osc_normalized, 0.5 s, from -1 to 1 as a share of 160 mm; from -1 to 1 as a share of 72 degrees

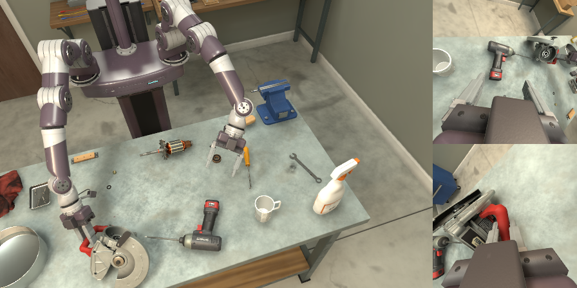R 673 -282 967, 59 11 -80, -32 -88 -36, 22. L 622 213 1099, 50 -54 -68, -48 -82 31, 84. Base. Camera 1210 42 2007, -60 16 -78, 30 95 -3

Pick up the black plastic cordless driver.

[0.001, -0.002, 0.006, -0.001, 0.002, 0.004, 1.00, 0.000, 0.000, -0.112, 0.000, 0.000, 0.000, -0.78, 0.000, 0.000, 0.000]
